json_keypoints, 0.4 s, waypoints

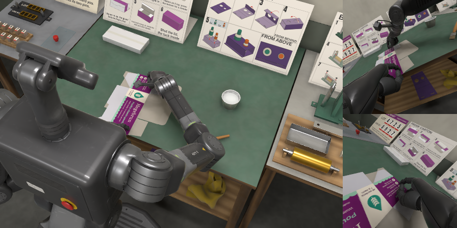R 552 46 799, 5 25 -97, 87 46 16, 0, tips 33 78 94, 29 109 122, 6 41 64, -9 37 59, -22 37 54. L 266 46 798, 18 -18 -97, -98 -9 -16, 0, tips 33 -78 95, 29 -109 121, 5 -40 64, -10 -37 59, -22 -38 55. Base. Camera -319 -427 1976, 54 24 -81, 42 -91 1
{"right": {"points": [546.0, 16.4, 914.9, 543.1, 41.6, 797.2, 560.5, 50.8, 800.5], "thumb": [32.6, 78.3, 94.2], "index": [28.5, 109.3, 121.6], "middle": [5.9, 40.6, 63.7], "ring": [-9.4, 37.5, 58.6], "little": [-21.8, 37.3, 54.0]}, "left": {"points": [244.9, 67.2, 914.6, 256.4, 44.7, 796.9, 276.1, 46.6, 800.1], "thumb": [32.9, -77.8, 94.6], "index": [29.0, -108.6, 121.4], "middle": [5.3, -40.4, 63.9], "ring": [-10.0, -37.1, 59.0], "little": [-21.8, -37.6, 54.6]}, "base": [0.0, 0.0, 0.000]}

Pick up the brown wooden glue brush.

{"right": {"points": [536.2, -0.6, 977.0, 532.4, 23.9, 859.2, 549.8, 33.2, 862.3], "thumb": [32.6, 78.4, 94.1], "index": [28.3, 109.6, 121.3], "middle": [5.9, 40.6, 63.6], "ring": [-9.5, 37.9, 59.2], "little": [-21.6, 37.5, 54.1]}, "left": {"points": [273.5, 122.5, 952.1, 282.4, 99.5, 834.3, 302.1, 100.2, 837.3], "thumb": [33.0, -77.7, 95.3], "index": [28.9, -109.1, 121.8], "middle": [5.4, -40.6, 63.8], "ring": [-10.1, -37.2, 58.8], "little": [-21.6, -37.6, 54.6]}}
